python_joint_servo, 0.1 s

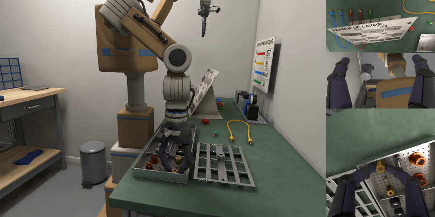R joints 82 71 -123 72 -50 9 -60, 294 -598 907, 0 0 -100, -91 42 0, 19, tips 0 -18 146, 0 17 146. L joints 153 4 -131 82 -73 66 -117, 374 166 1357, 0 0 -100, 0 -100 0, 126, tips 0 75 146, 0 -74 147. Torso joints 654. Base. Camera 340 -1101 1218, -15 96 -25, 99 16 1
right.servo_j([1.426, 1.240, -2.142, 1.250, -0.871, 0.156, -1.055])
right.gripper.move(0.019)
right.move_thumb(0.000, -0.018, 0.146)
right.move_index(0.000, 0.017, 0.146)
left.servo_j([2.672, 0.076, -2.284, 1.428, -1.273, 1.153, -2.034])
left.gripper.move(0.126)
left.move_thumb(0.000, 0.075, 0.146)
left.move_index(0.000, -0.074, 0.147)
torso.move(0.654)
base.move(0.000, 0.000, 0.000)

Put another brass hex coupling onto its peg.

right.gripper.move(0.024)
right.move_thumb(0.000, -0.021, 0.146)
right.move_index(0.000, 0.019, 0.146)
